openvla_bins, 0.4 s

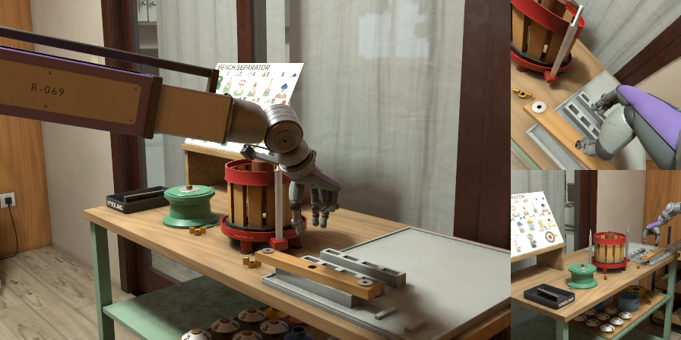R 105 105 1116, 2 98 20, 64 -17 75, 52, tips 15 14 122, 24 81 123, 6 82 123, -9 32 79, -18 32 70. Base. Camera 456, -2 -98 -20

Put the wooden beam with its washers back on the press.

131 160 118 129 152 134 143 128 128 128 128 128 128 128 128 128 128 128 128 128 128 128 128 128 128
